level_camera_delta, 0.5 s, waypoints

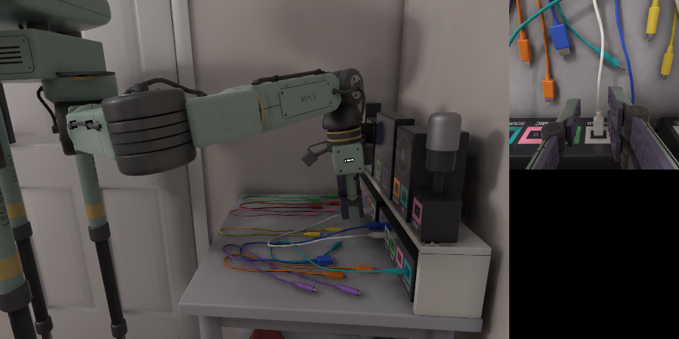R 187 261 606, 13 99 -3, 16 1 99, 27. Base. Camera 350, -1 26 97, 100 4 0

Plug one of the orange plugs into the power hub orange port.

R485500437503509505500
